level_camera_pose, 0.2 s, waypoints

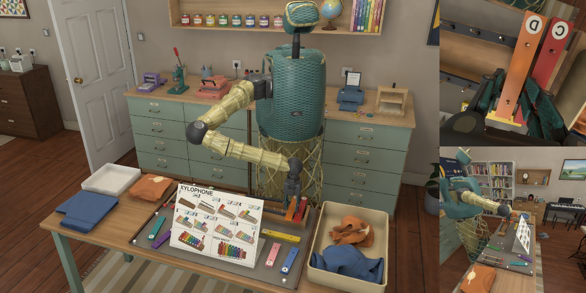R 304 1164 1485, 0 100 0, 93 0 -38, 41. Base. Camera 1266, -2 48 88, 100 5 0
R576791621500600500593500462041 B500500500

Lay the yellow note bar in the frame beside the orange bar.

R576790621500600500593500463047
